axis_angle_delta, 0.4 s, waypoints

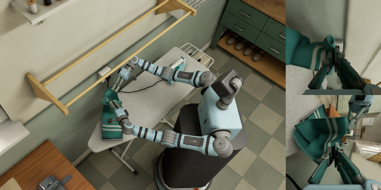R 600 -283 1073, 53 74 -42, 25 34 91, 4. L 612 -162 1088, 38 -88 -27, 14 -24 96, 3. Camera 568 733 2571, -8 -54 -84, -100 4 7

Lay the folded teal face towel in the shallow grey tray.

right position: 1.9 9.5 1.0; rotation: 0.34 -0.42 -0.84 4.2; gripper: 0.6
left position: 0.1 7.6 -3.7; rotation: 0.54 0.07 0.84 4.0; gripper: 0.0
